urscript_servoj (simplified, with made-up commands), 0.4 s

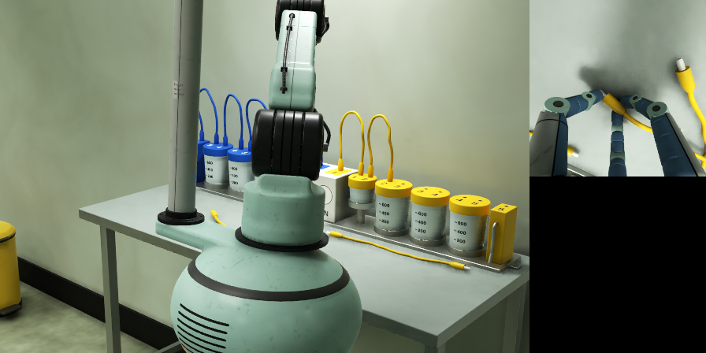R joints -38 49 107 -14 22 -49, 364 282 17, 1 -5 -100, -18 98 -5, 24, tips 0 -33 146, 11 7 147, -13 7 147. Torso joints 315. Base. Camera -970 -802 676, 72 64 -27, 67 -75 0
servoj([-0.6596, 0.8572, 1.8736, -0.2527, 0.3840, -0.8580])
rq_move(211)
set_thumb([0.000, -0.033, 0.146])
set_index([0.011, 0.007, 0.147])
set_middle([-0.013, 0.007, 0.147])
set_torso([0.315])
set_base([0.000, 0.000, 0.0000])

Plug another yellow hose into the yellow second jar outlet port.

servoj([-0.7076, 0.8814, 1.8258, -0.3952, 0.4844, -0.6882])
rq_move(238)
set_thumb([0.000, -0.034, 0.147])
set_index([0.007, 0.004, 0.145])
set_middle([-0.010, 0.006, 0.146])
